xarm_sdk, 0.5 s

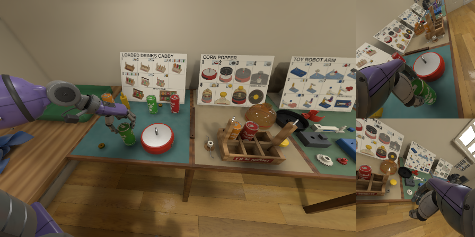R 449 -319 266, 0 0 -100, 98 -17 0, 22, tips 15 28 125, 23 65 125, 6 65 125, -10 40 66. L 356 399 105, 0 0 -100, -87 49 0, 46, tips 15 -15 124, 24 -76 125, 6 -76 125, -10 -40 63. Base. Head 29 44. Camera 175 40 479, 63 35 -69, 49 -87 0
right.set_servo_cartesian([448.5, -319.1, 265.6, 179.7, 0.0, 79.9])
right.set_gripper_position(191)
right.move_thumb(15.2, 28.4, 124.6)
right.move_index(23.4, 65.0, 125.3)
right.move_middle(6.4, 65.1, 125.3)
right.move_ring(-9.9, 39.9, 65.7)
left.set_servo_cartesian([355.7, 399.1, 104.9, -179.9, 0.2, -119.1])
left.set_gripper_position(409)
left.move_thumb(15.3, -15.0, 124.4)
left.move_index(23.6, -76.5, 125.4)
left.move_middle(6.2, -75.8, 125.1)
left.move_ring(-9.8, -40.1, 62.5)
base.move(0.0, 0.0, 0.0)
head.move(29.0, 43.9)

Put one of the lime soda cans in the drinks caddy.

right.set_servo_cartesian([448.4, -319.3, 265.7, 179.7, 0.0, 79.9])
right.move_thumb(15.1, 28.5, 124.6)
right.move_index(23.5, 65.8, 125.8)
right.move_middle(6.4, 64.8, 125.2)
right.move_ring(-9.9, 39.9, 65.8)
left.set_servo_cartesian([355.7, 399.2, 143.4, -179.8, 0.3, -119.1])
left.set_gripper_position(276)
left.move_thumb(16.3, -32.0, 121.7)
left.move_index(22.6, -66.7, 123.6)
left.move_middle(6.2, -65.7, 123.1)
left.move_ring(-9.8, -40.7, 58.2)
base.move(0.0, -0.1, 0.0)
